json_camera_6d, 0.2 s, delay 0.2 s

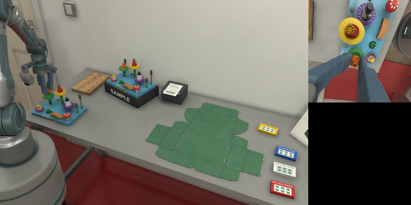R -576 -60 1477, -3 86 51, -44 45 -78, 23. Base. Camera 901, -1 -82 -57
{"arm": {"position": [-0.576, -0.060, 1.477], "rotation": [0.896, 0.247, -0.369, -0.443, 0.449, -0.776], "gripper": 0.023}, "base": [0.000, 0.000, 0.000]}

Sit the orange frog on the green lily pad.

{"arm": {"position": [-0.575, -0.046, 1.484], "rotation": [0.896, 0.248, -0.369, -0.444, 0.449, -0.776], "gripper": 0.018}, "base": [0.000, 0.000, 0.000]}
